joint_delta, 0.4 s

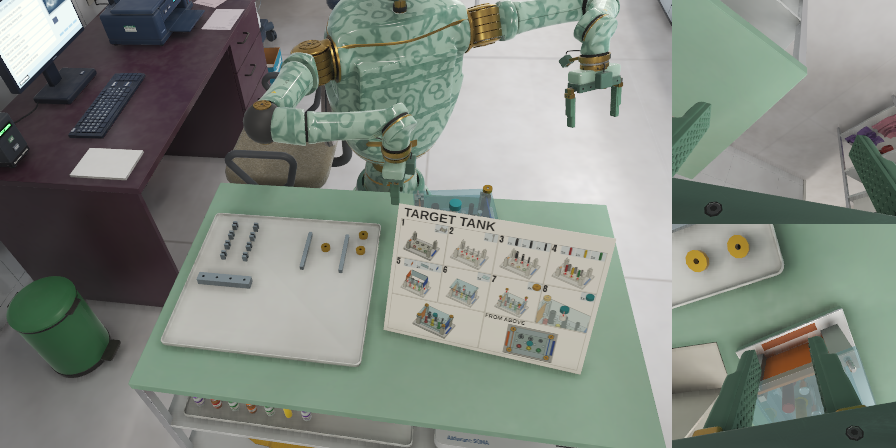R joints 107 39 -97 117 126 -102 49, 426 -138 145, 2 1 -100, -87 50 -1, 39. L joints 131 85 -106 127 119 -102 74, 428 378 232, 38 0 -92, 0 100 0, 110. Torso joints 307. Base. Camera 1312 -477 1056, -67 13 -73, 28 96 -8

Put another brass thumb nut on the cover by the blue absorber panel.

R454642529552482468263500 L500500500499499500500500 B500500500
